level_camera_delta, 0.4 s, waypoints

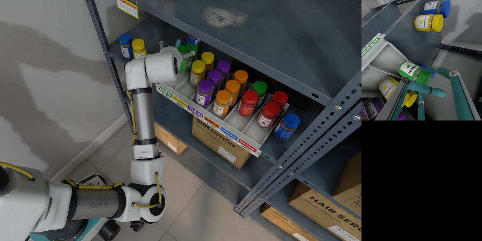R -20 655 698, 10 59 80, 33 -78 53, 65, tips 0 54 154, 16 9 200, -40 21 199. Base. Camera 1573, 0 85 52, 100 0 0

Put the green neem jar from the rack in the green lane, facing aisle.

R513531495500461500486t500500500i487501497m514496498 B500500500
